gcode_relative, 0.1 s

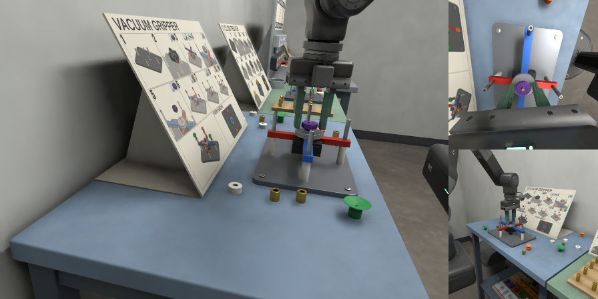R 444 75 89, 0 0 -100, -96 -26 0, 39. Camera 426 703 257, 27 -89 -36, -95 -31 5

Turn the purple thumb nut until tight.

G91 G1 X0.5 Y-0.2 Z0.0 A0.0 B0.0 C12.0 S38.7
